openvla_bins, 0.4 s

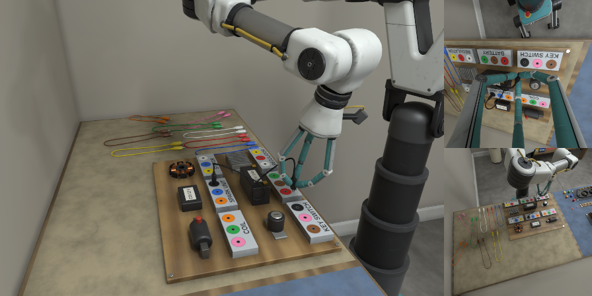R 158 70 724, -17 76 63, -29 57 -77, 7, tips 0 -9 199, 8 4 199, -9 6 199. Base. Camera 474, 0 -90 -44

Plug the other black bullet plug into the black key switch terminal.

130 132 129 128 127 128 4 128 128 128 128 128 128 128 128 128 128 128 128
